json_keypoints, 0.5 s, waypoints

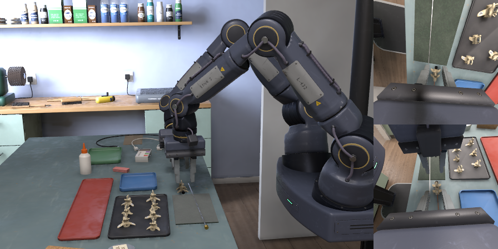R 478 -99 68, -8 70 -71, 99 10 0, 30. L 470 -9 58, 0 -6 -100, 100 10 0, 32. Base. Camera 535 1173 499, -6 -97 -23, -100 7 -2
{"right": {"points": [487.2, -183.3, 152.9, 453.2, -101.3, 68.3, 503.1, -96.2, 68.1]}, "left": {"points": [469.2, -2.3, 177.4, 495.7, -6.8, 57.6, 443.6, -12.0, 57.7]}, "base": [0.0, 0.0, 0.000]}

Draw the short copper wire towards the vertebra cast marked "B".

{"right": {"points": [488.0, -180.2, 112.0, 463.0, -106.7, 18.7, 499.0, -103.3, 18.8]}, "left": {"points": [469.4, -2.3, 177.3, 495.8, -6.8, 57.5, 443.7, -12.0, 57.6]}, "base": [-0.1, -0.1, 0.000]}
